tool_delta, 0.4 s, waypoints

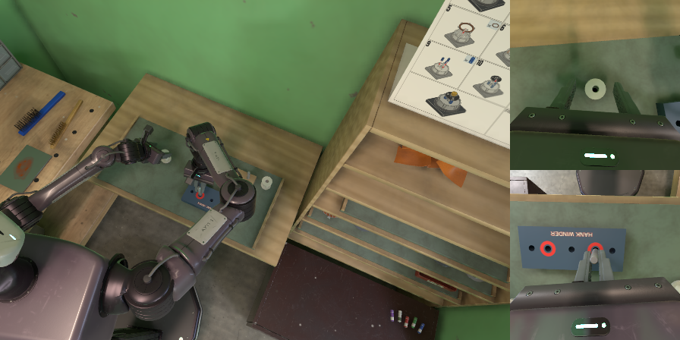R -112 1191 451, -8 96 -28, -96 0 29, 11. L -272 1185 608, 32 81 49, 83 0 -56, 62. Base. Camera 1282, 7 91 41, 100 -8 0

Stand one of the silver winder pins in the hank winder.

R501500505500500500489 L500500500 B500500500
